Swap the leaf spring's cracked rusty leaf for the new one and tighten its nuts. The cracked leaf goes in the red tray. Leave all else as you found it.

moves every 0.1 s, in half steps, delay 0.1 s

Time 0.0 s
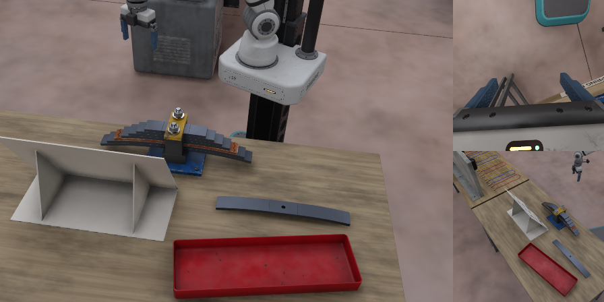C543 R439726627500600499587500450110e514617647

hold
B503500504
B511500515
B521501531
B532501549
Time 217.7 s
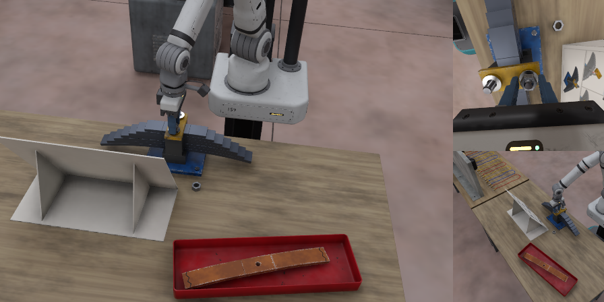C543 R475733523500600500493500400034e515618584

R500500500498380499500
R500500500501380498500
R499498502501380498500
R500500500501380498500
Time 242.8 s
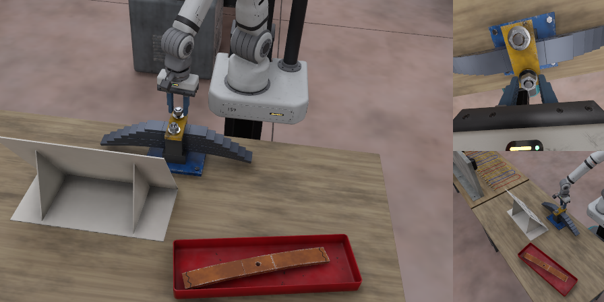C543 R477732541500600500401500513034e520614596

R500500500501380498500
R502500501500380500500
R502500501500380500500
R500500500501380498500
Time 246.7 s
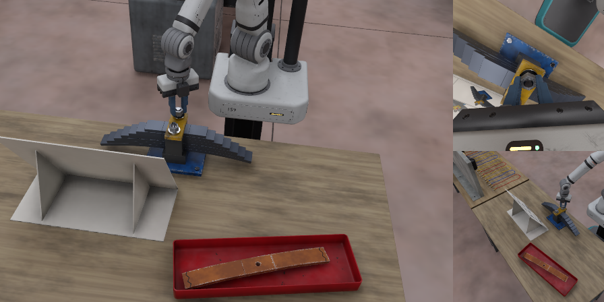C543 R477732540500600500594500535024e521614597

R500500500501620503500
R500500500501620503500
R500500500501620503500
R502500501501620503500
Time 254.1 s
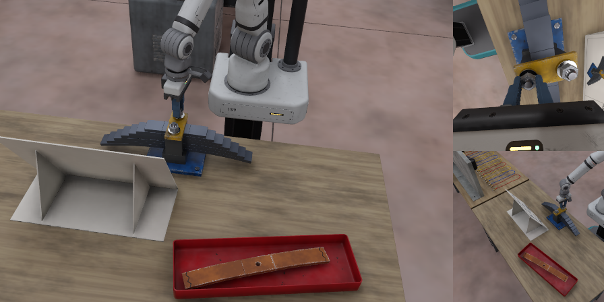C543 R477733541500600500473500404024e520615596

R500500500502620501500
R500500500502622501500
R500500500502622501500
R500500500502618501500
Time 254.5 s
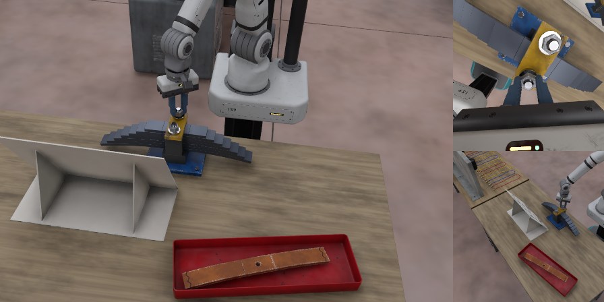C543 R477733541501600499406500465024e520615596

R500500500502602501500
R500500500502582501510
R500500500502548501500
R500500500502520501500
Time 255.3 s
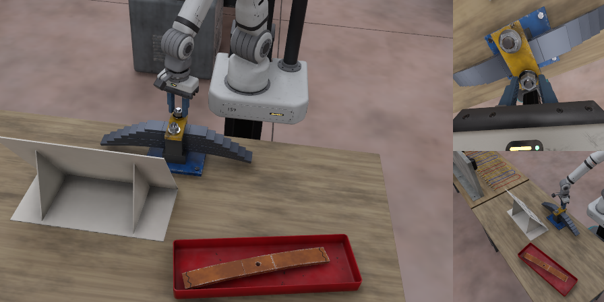C543 R477733541500600500409500541034e520615596

R500500500501386498500
R500500500500380500500
R502500501500380500500
R501500503501380498500
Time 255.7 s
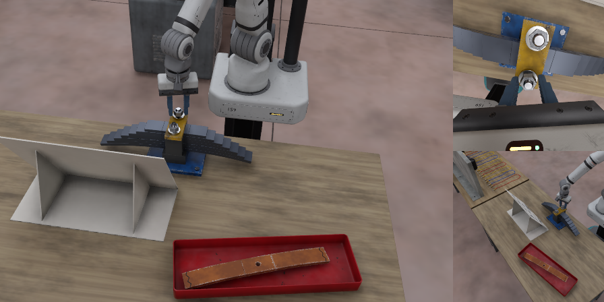C543 R477733540500600500404500473034e520615596

R500500500501380498500
R498500499501380498500
R500498500500380500500
R500498500500380500500
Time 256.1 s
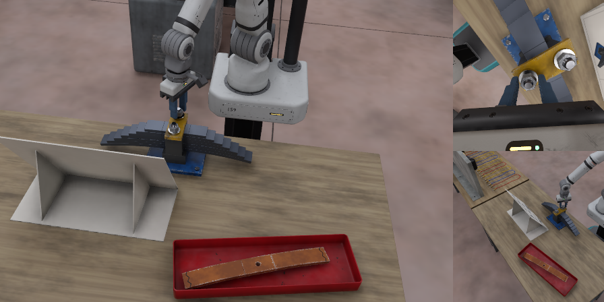C543 R477733541500600500455500411034e520615596

R500500500501380498500
R500500500501380498500
R500500500501380498500
R500500500501380498500
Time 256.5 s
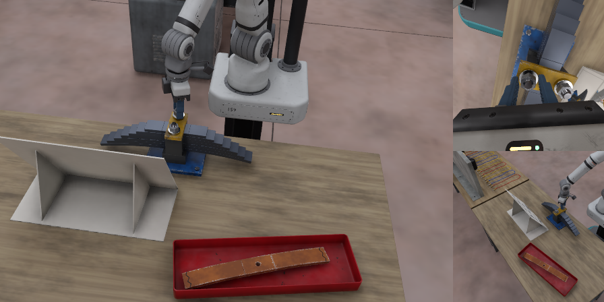C543 R477733541500600500536501407034e520615596

R500500500501378498500
R500500500498378499500
R500500500498380499500
R500500500500380500500
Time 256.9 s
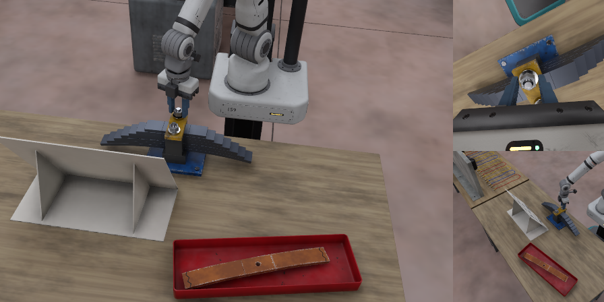C543 R477733540500600500593500464034e520615596

R500500500500380500500
R500500500501380498500
R499498502501380498500
R500500500500380500500
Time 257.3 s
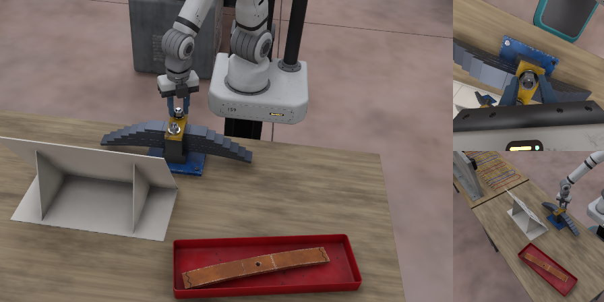C543 R478733541500600500589500545034e520615596

R500500500500380500500
R502500501500384500500
R500498500500402500500
R500500500500428500466
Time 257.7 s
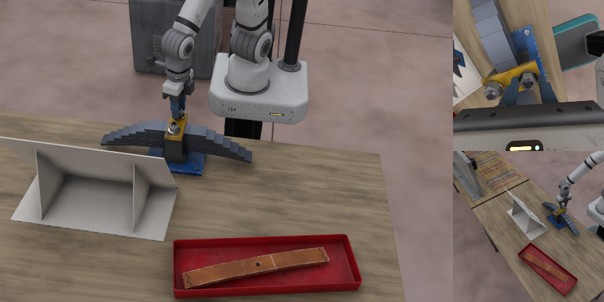C543 R478733541500600500528500596034e520615596

R500500500500458500500
R500500500500480500500
hold
R500498500500498500500
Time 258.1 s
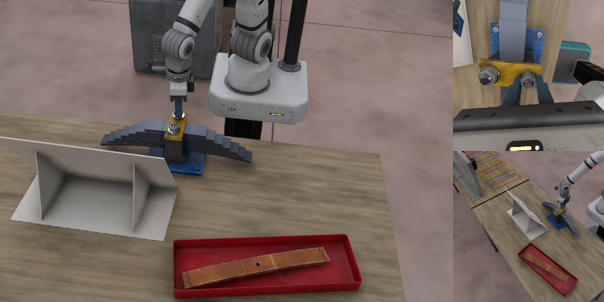C543 R478733541500600500492500600025e520615596

hold
hold
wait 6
R500496500500542500500
R500496500500586500500
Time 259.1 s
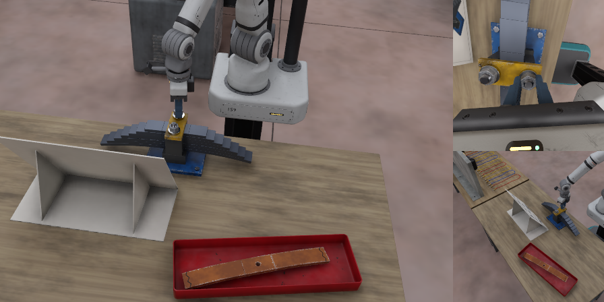C543 R478733541500600500492500600024e520615596

R500498500500614500500
R500498500499618502500
R500498500499620502500
R499498502499620502500
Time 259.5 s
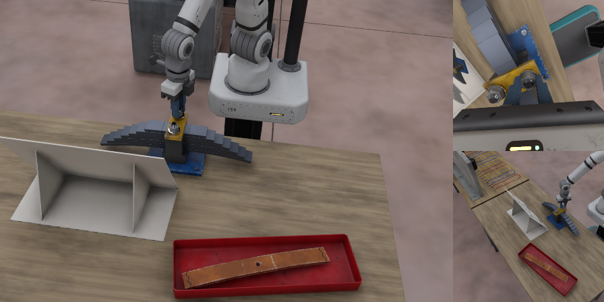C543 R478733541500600500547500588024e520615596

R499498502499620502500
R499498502501620503500
R499498502501622503500
R499498502501622503500
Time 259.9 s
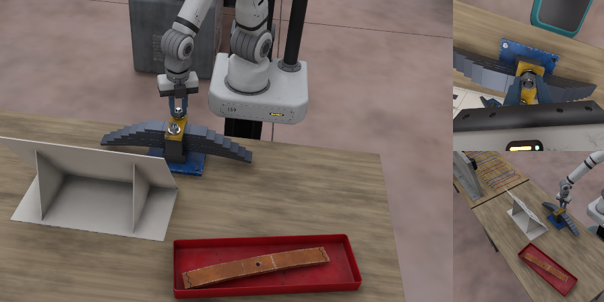C543 R477733540500600500597500524024e520615596

R499498502501620503500
R501498503501620503500
R502498501501620503500
R502498501501620503500
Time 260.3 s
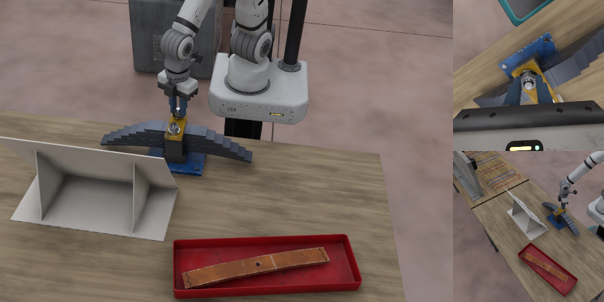C543 R477733540500600499577499436024e520615596

R502498501502620501500
R502498501502622501500
R502498501502622501500
R502498501502620501500
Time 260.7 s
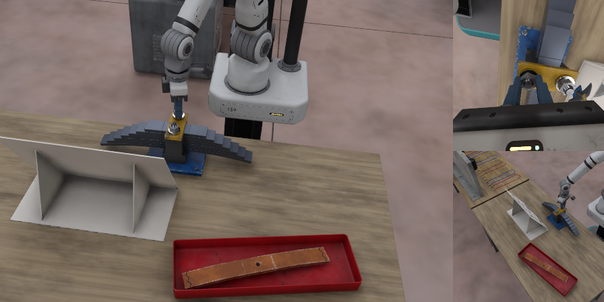C543 R477733541500600499504499400024e520615596

R502498501502620501500
R502498501502620501500
R502498501502620501500
R501498498502620501500
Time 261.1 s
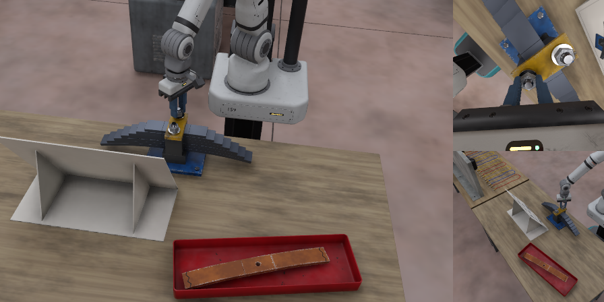C543 R477733541500600499436499423024e520615596

R501498498502622501500
R501498498502618501500
R501498498502602501500
R501498498502582501510
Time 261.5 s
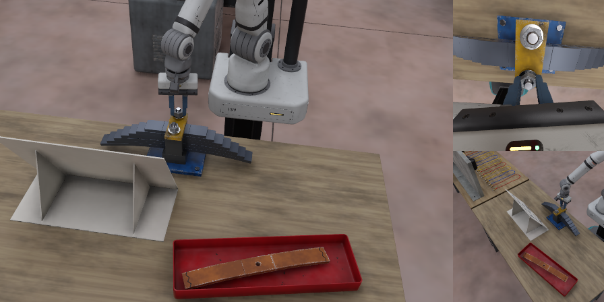C543 R477734541500600499400500496024e520615596

R500498500502548501500
hold
hold
R500498500501492498500
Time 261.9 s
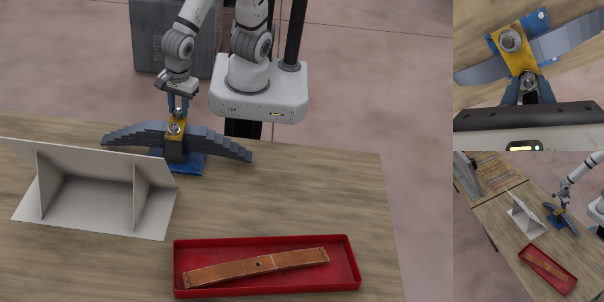C543 R477733541500600500409500542034e520615596

R500500500501454498500
R500500500500412500500
R500500500500386500500
R500498500500380500500
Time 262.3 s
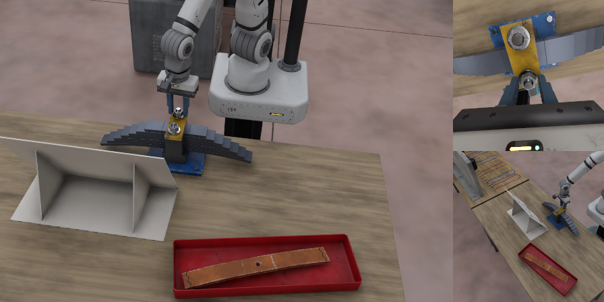C543 R477733541500600500401500514034e520615596

R500500500501378498500
R500500500501378498500
R500500500501380498500
R500500500500380500500
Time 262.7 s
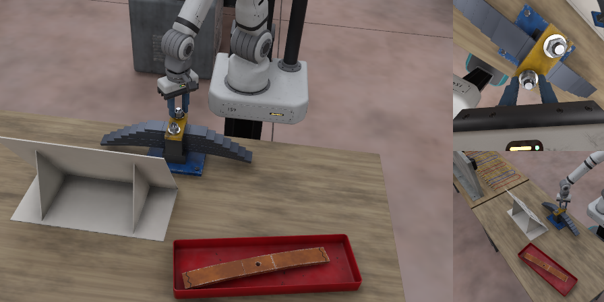C543 R478733541500600500417500444034e520615596

R500500500498380499500
R500500500501380498500
R500498500501380498500
R500500500501380498500
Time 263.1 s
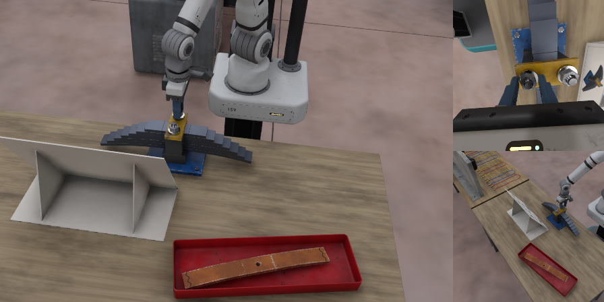C543 R477733541500600500495500400034e520615596

R500500500500380500500
R500500500500380500500
R500498500500380500500
R500498500501380498500
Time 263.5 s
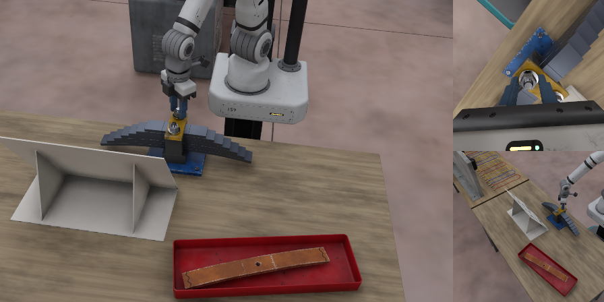C543 R477733541499600500571500429034e520615596

R500500500501380498500
R500500500501380498500
R500500500500380500500
R500500500500380500500
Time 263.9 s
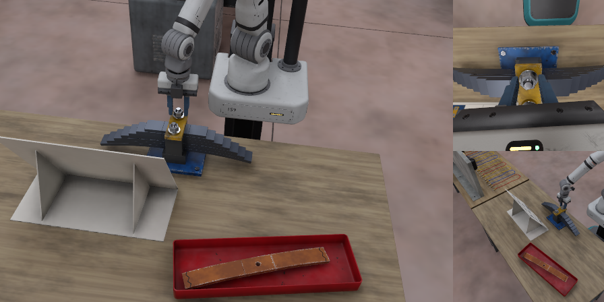C543 R478733541500600500600500505034e520615596

R500500500500380500500
R500500500501380498500
R500500500501380498500
R500500500501382498500
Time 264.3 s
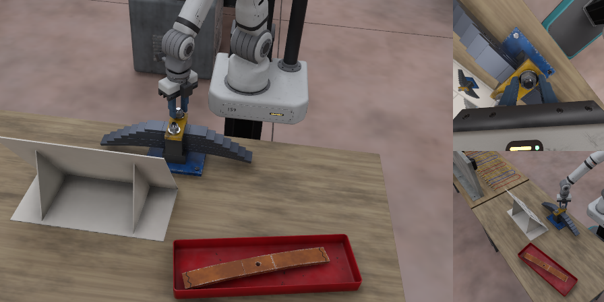C543 R477733540500600500571500570034e520615596

R500500500498402499500
R500498500498428499466
R499498502500458500500
R500500500500480500500
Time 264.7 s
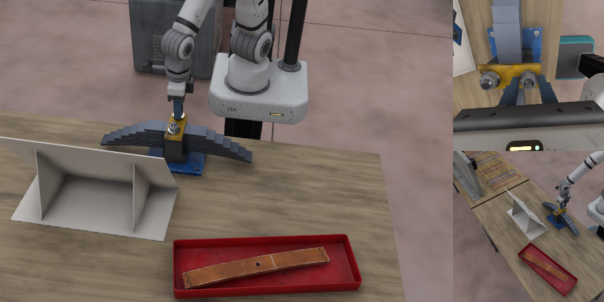C543 R478733540500600500506500600034e520615596

R500500500500494500500
R500500500500498500500
hold
hold
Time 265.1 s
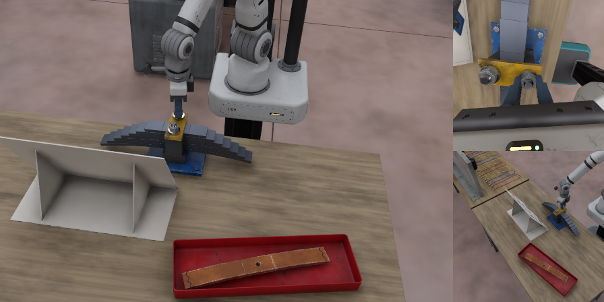C543 R477733541500600500491500600024e520615596

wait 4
R500502500
hold
hold
R500502500500542500500
R500502500500586500500
R500502500500612500500
R500502500499616502500
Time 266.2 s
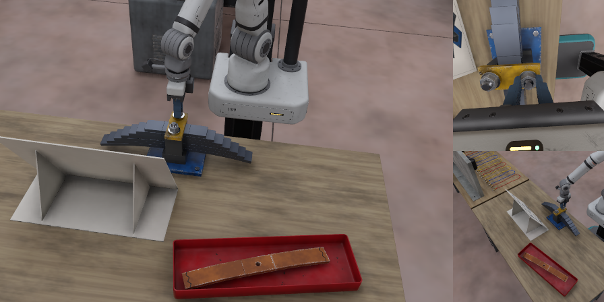C543 R477733541500600500508500600024e520615596

R500502500499616502500
R500502500501616503500
R500502500501618503500
R500502500501618503500
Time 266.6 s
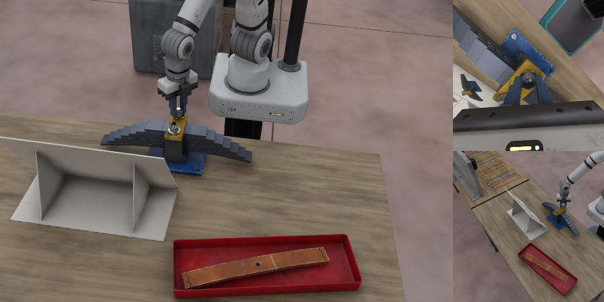C543 R477733541500600500583500556024e520615596

R500502500499616502500
R500502500501616503500
R500502500501616503500
R500502500501616503500
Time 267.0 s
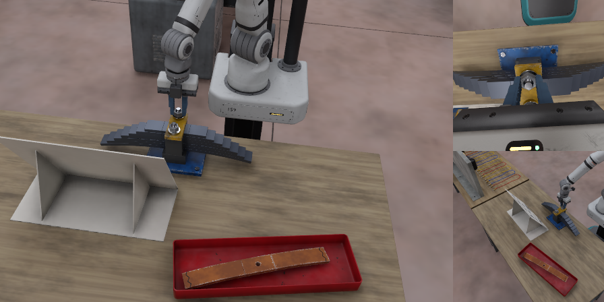C543 R477733541500600500599500490024e520615596

R500502500501616503500
R500502500501618503500
R500502500501618503500
R500502500501614503500
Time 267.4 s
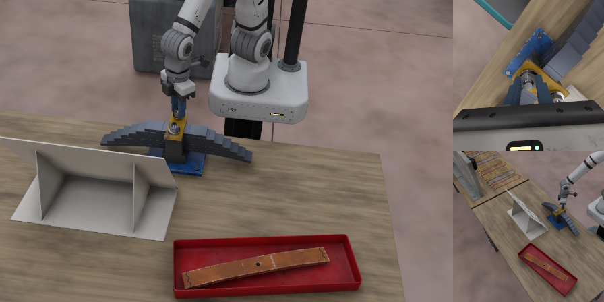C543 R477733541500600500553500415024e520615596

R500502500501600503500
R500502500502584501500
R500502500502568501500
R500502500502558501500
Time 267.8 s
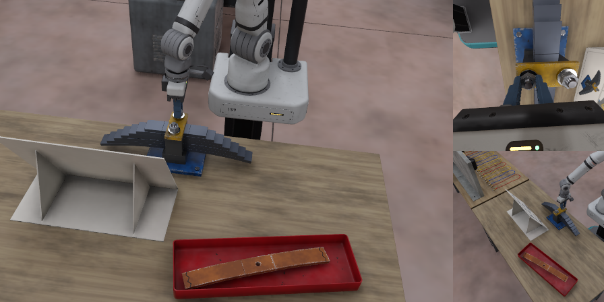C543 R477733541500600500486500401024e520615596

R500502500502552501500
R500502500502552501500
R500502500502552501500
R500502500502552501500
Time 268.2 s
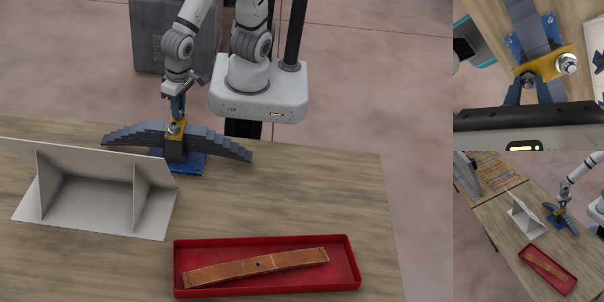C543 R477733541500600500451500413024e520615596

R500502500502552501500
R500502500502550501500
R500502500502540501500
R500502500502528501500
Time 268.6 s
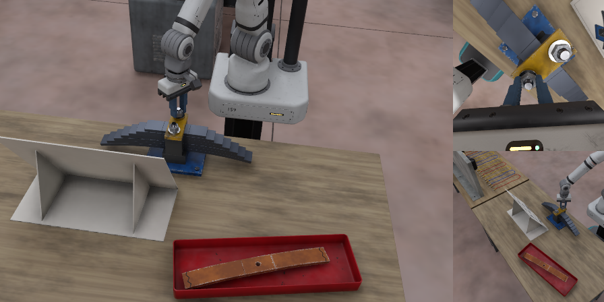C543 R477733541500600500425500434024e520615596

R500502500500520500500
R500502500500520500500
R500502500500520500500
R500502500500520500500
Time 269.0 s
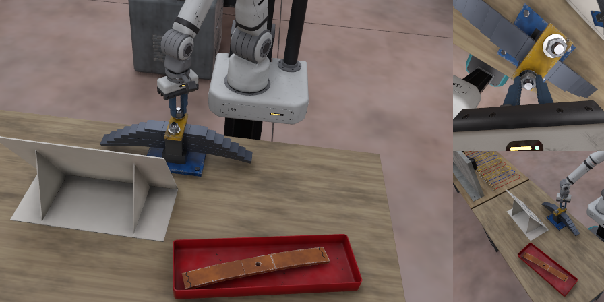C543 R477733541500600500416500445024e520615596

R500502500500518500500
R500502500500520500500
R500502500500520500500
R500502500500520500500
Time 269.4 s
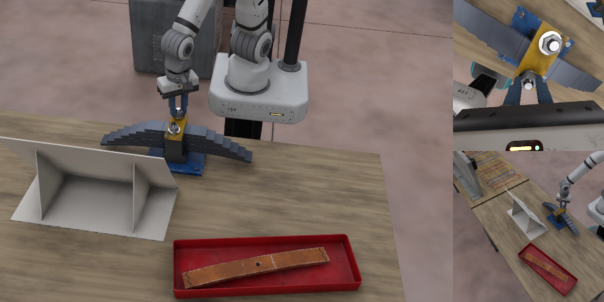C543 R477733541500600500410500456024e520615596

R500502500500520500500
R500502500500520500500
R500502500500522500500
R500502500500522500500
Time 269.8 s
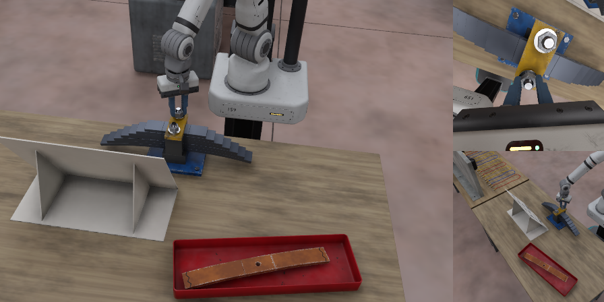C543 R477733541500600500406500467024e520615596

R500502500500520500500
R500502500500520500500
R500502500500520500500
R500502500500520500500
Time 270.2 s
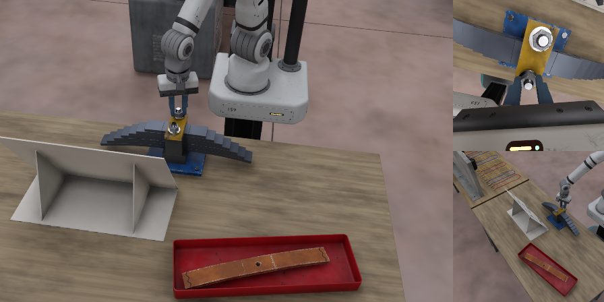C543 R477734541500600500403500476024e520615596

R500502500500516500500
hold
hold
R500502500500504500516
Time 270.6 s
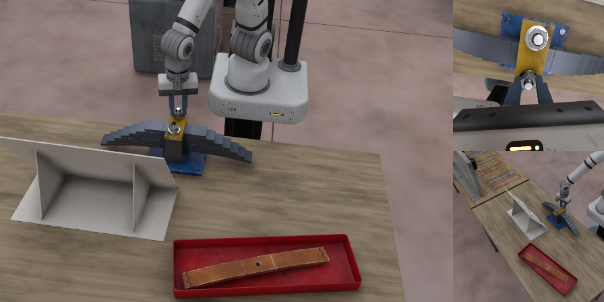C543 R477734541500600500401500485024e520615596

hold
hold
hold
hold
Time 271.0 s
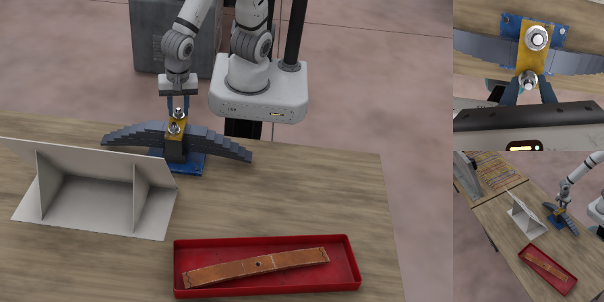C543 R477734541500600500401500487038e520615596

hold
R500498500
R500490500
R500476500
R500454500
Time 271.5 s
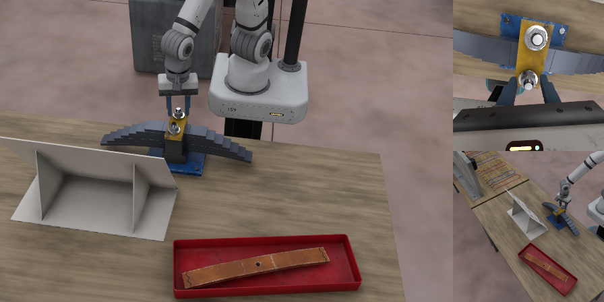C543 R477733541500600500401500487040e520615596

R500434500502500501540
R500414500
R500402500
R500402500
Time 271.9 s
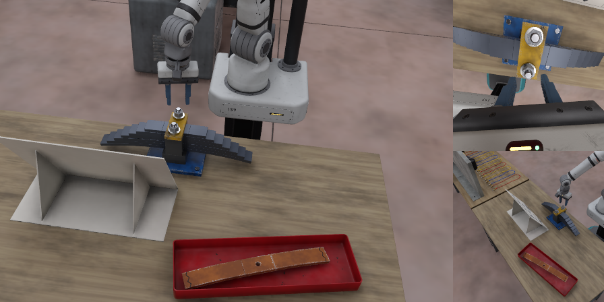C543 R477723541500600500401500487043e525613602

R499414502
R500436500
R500458500
R500480500
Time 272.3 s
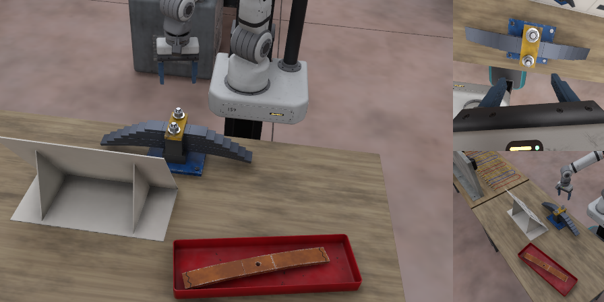C543 R478704541500600500401500487080e530612609

hold
hold
hold
hold
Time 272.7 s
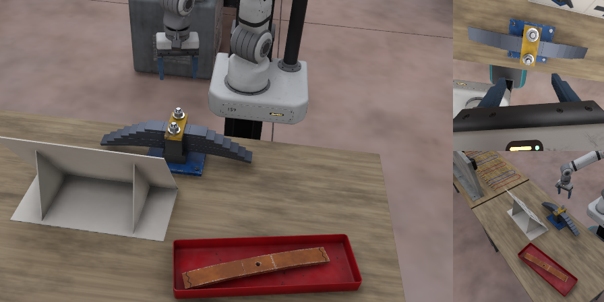C543 R478701541500600500401500487080e530612609

hold
hold
hold
hold
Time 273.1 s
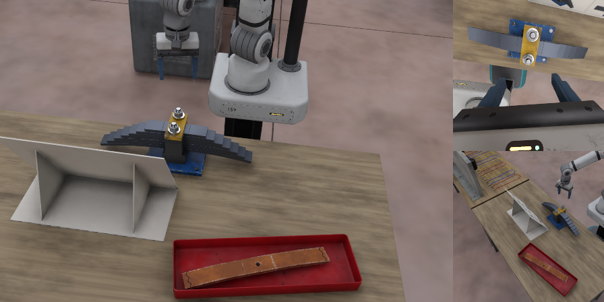C543 R478701541500600500401500487080e530612609

hold
hold
hold
hold
